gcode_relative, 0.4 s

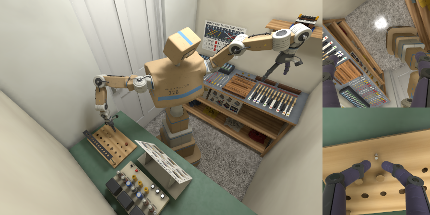R -42 -603 72, 0 0 -100, 95 32 0, 17, tips 0 -17 146, 0 17 147. L 387 436 647, 0 0 -100, 0 -100 0, 126, tips 0 75 146, 0 -74 147. Base. Camera 880 -358 1227, -65 16 -74, 31 95 -7

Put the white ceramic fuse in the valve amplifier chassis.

T1 G91 G1 X0.3 Y0.1 Z-14.0 A0.0 B0.0 C0.0 S17.3
